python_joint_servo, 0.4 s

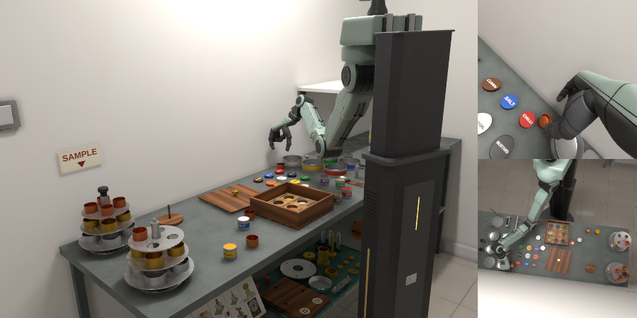R joints 16 35 85 27 -94 -39, 728 -78 127, -1 2 -100, 85 52 0, 39, tips 20 16 149, 20 95 150, 8 52 89, -13 48 80. Torso joints 634. Camera -949 967 657, 86 -42 -28, -44 -89 -4
arm.servo_j([0.284, 0.615, 1.479, 0.474, -1.634, -0.682])
arm.gripper.move(0.039)
arm.move_thumb(0.020, 0.016, 0.149)
arm.move_index(0.020, 0.095, 0.150)
arm.move_middle(0.008, 0.052, 0.089)
arm.move_ring(-0.013, 0.048, 0.080)
torso.move(0.634)

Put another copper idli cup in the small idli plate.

arm.servo_j([0.299, 0.585, 1.323, 0.443, -1.431, -0.734])
arm.move_middle(0.008, 0.053, 0.089)
arm.move_ring(-0.013, 0.049, 0.079)
